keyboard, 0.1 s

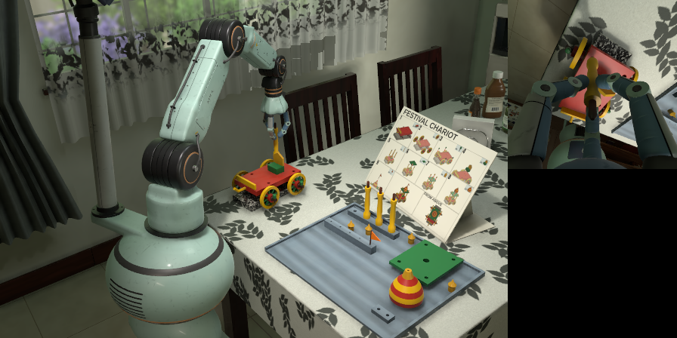R 27 772 1702, 0 100 0, 64 0 -77, 11, tips 0 -13 146, 12 7 146, -11 6 146. Base. Camera 961, -3 47 88, 100 6 0

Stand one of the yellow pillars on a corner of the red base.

> f2 s1 x11
